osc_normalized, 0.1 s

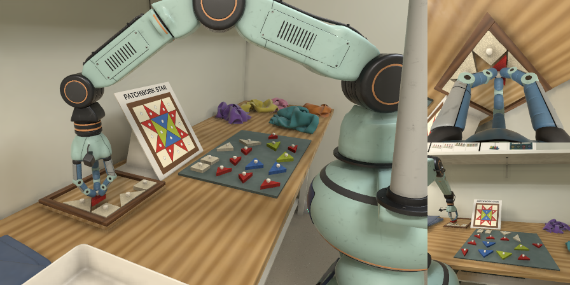R 572 271 61, 0 0 -100, 97 26 0, 8, tips 0 -12 146, 10 5 146, -10 6 146. Base. Camera 16 740 419, 42 -85 -33, -90 -44 1

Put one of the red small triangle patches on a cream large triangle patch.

[-0.001, 0.001, -0.027, 0.000, 0.000, 0.000, 1.00, 0.000, 0.000, 0.000, 0.000, 0.000, 0.000, 0.000, 0.000, 0.000, 0.000, 0.000, 0.000]
